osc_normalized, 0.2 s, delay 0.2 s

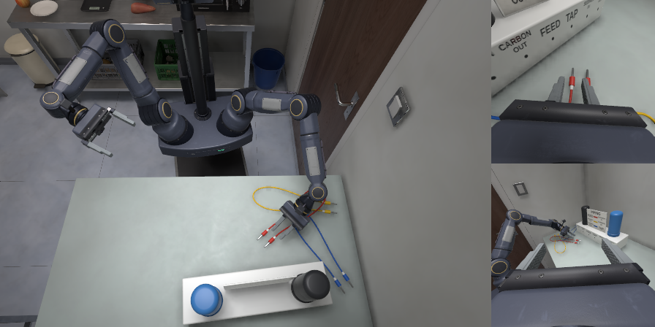R 343 -264 389, 57 80 -18, 80 -59 -8, 110. L 648 218 56, 42 -70 -58, -85 -52 1, 33. Base. Camera 881 0 1130, -45 12 -88, 19 98 4

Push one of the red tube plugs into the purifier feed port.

[0.000, 0.000, 0.000, 0.000, 0.000, 0.000, -1.00, 0.018, -0.035, -0.080, 0.000, 0.000, 0.000, 0.40, 0.000, 0.000, 0.000]
